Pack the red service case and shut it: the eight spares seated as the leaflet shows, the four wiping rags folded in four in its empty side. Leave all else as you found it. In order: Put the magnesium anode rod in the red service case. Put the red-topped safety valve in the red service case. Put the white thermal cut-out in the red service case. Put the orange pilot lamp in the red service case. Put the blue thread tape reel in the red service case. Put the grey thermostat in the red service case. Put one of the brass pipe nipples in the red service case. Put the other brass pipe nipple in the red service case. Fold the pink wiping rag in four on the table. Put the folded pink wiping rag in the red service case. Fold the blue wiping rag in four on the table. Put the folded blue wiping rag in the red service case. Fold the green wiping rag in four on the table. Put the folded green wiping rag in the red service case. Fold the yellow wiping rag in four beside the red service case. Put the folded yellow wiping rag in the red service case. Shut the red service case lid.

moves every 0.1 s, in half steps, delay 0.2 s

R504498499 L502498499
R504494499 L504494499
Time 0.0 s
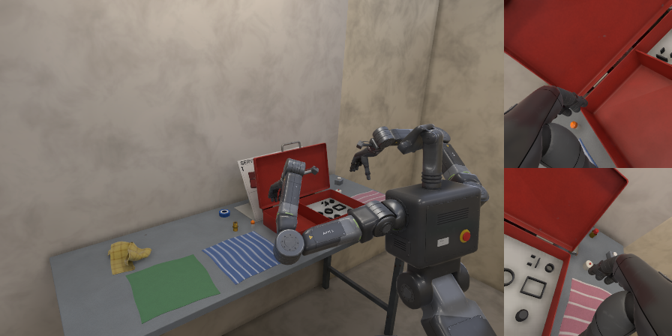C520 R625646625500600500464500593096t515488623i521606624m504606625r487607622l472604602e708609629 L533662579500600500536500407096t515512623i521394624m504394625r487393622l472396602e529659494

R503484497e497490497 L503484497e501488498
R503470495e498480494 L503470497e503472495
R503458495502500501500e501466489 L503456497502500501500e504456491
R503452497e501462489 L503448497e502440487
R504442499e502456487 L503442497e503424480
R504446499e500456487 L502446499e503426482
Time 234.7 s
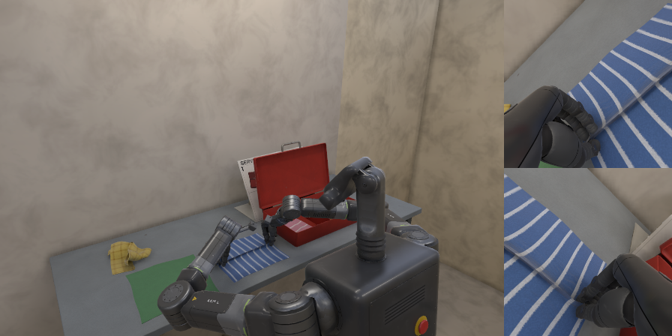C520 R517696560499600500437499577000t515538626i521552626m504551627r487548621l472554609e612652537 L471696528500600500546500411004t515464624i521444625m504446625r487446621l472450609e453664434

Lt501494500i500505500m500505500r500504500
Lt501498500i500505500
Lt500498499i499506499
L501506498t501488496m500503498
Lt502479493i499509496m500505497
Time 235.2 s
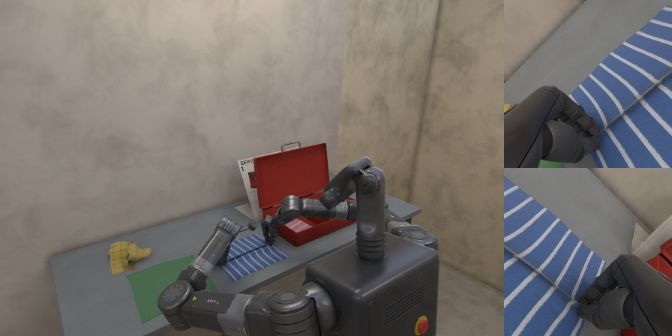C520 R517696560499600500437499577000t513539625i518552626m504550626r487547621l472549609e612652537 L471696528500600500546500411000t515462626i522447626m504450626r487453622l472451609e453664434

Lt503472489i499513494m500507496
Ri502484494
hold
hold
R502500499 L501500498i496514494m502505497
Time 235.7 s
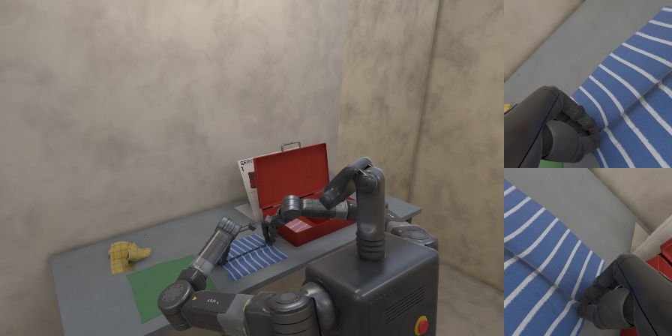C520 R517696560499600500437500577000t513539625i517552626m504551626r487547621l472549609e612652537 L471696528500600500546500411000t516460625i523447626m503452625r487453621l472451609e453664434

R502494499 L501494498
R502486499 L499484498
R501476498 L499476498
R503466497 L501466498
R503460497 L501462496
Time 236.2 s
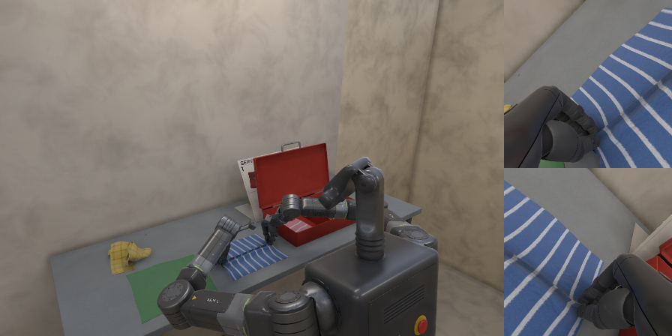C520 R517694561500600500437500578000t514539626i518552626m505550626r487547621l472549609e612651537 L471695528500600499546499411000t516459625i521446626m504452625r487453621l472451609e453664435

R502454499 L499454498
R500450500 L499450498
R500444500 L499442498
R501438498e494466502 L499438498
R501436498 L501436498
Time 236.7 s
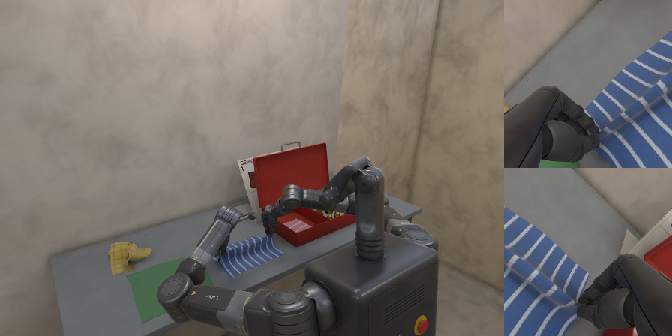C520 R517685561500600500437500577000t514539626i518552626m505550626r487547621l472549609e612647538 L471686528500600499546499411000t516459625i521446626m504452625r487453621l472451609e452659436

R502436499 L501436498
R502446499 L499446498
R501456498 L499458498e500472506
R499474498 L499474498
hold
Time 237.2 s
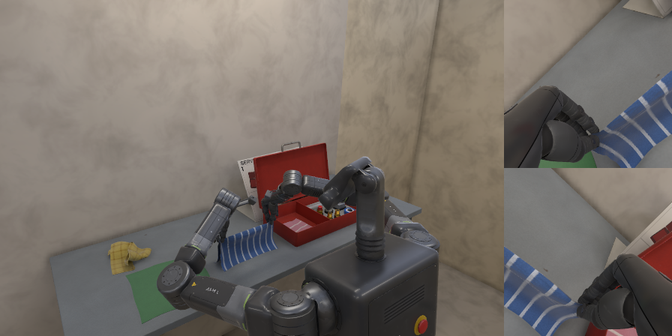C520 R517670561499600500437500578000t514539626i518552626m505550626r487547621l472549609e610640538 L471670528500600499546499411000t516459625i521446626m504452625r487453621l472451609e452652439

R502496499 L501498498
hold
hold
hold
hold
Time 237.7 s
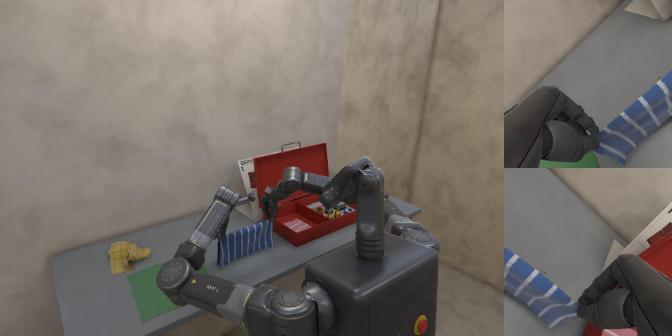C520 R517668560500600500437500577000t514539626i518552626m505550626r487547621l472549609e610638538 L471668528500600499546499411000t516459625i521446626m504452625r487453621l472451609e452649439

hold
hold
hold
hold
hold
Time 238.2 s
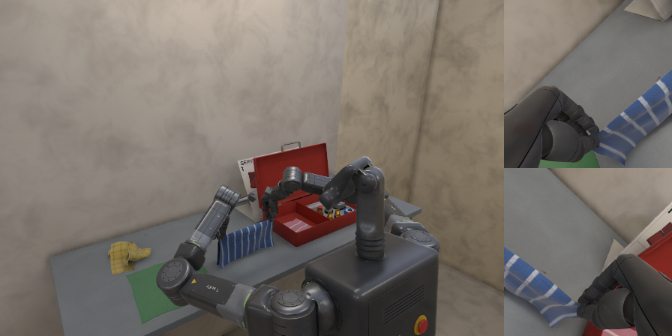C520 R517668560500600500437500577000t514539626i518552626m505550626r487547621l472549609e610638538 L471668528500600499546499411000t516459625i521446626m504452625r487453621l472451609e452650439

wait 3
R507490490 L507490490503500503500
R516482477502500501500 L515482479505500503500
R524478462505500503500 L525478464505500503500
R530480454 L530482454504500501500
R533488449 L533490449
R534494446 L533496449
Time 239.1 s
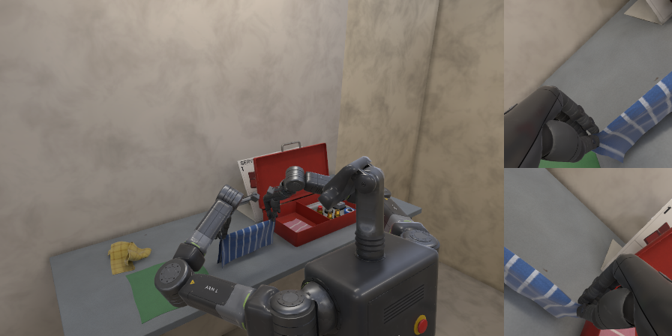C520 R519665557499600502437498578000t514539626i518552626m505550626r487547621l472549609e613637538 L474666525499600502546502411000t516459625i521446626m504452625r487453621l472451609e451649438

R534500446e527494498 L533500449
R534500446 L535500448
R535498448500500500500 L534498446
R536498446 L534498446e494498487
R536498446 L535498448e492486486
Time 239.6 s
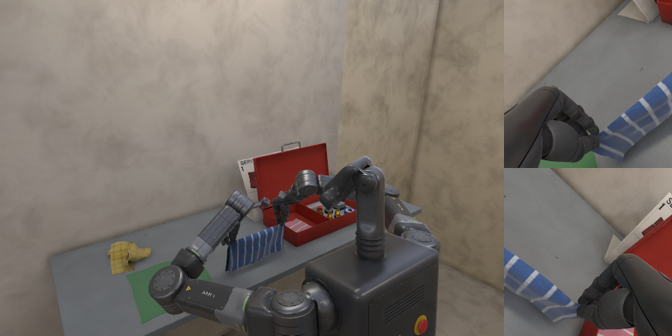C520 R528664544498600503437497578000t514539626i518552626m505550626r487547621l472549609e620636538 L482665512498600503546504411000t515459625i521446626m504452625r487453621l472451609e449651433

R536498446 L534498446e489472482
R534500446 L534500446e488466481
R535498448 L534498446e488464481
R534498446 L534498446e491462484
R535498448 L535500448e494462487
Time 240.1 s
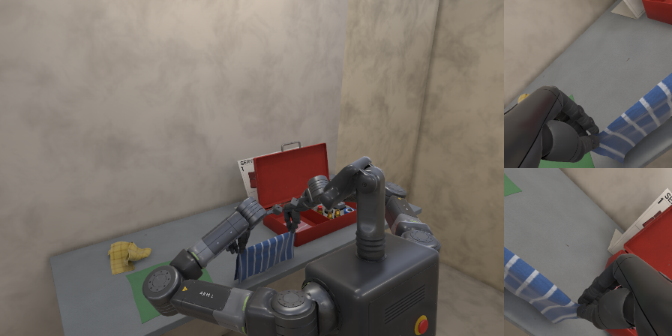C520 R536664531498600503437497578000t514539626i518552626m505550626r487547621l472549609e625636537 L490665499498600503546504412000t515459625i521446626m504452625r487453621l472451609e446647429

R533502449 L532504451e494464485
R530506454 L529510456e497470488
R523522464497500497500 L520526469496500499500e496492493
R514538477494500495500 L511540482493500496500e499514496
R507552490493500496500 L506554492492500494500e498528494
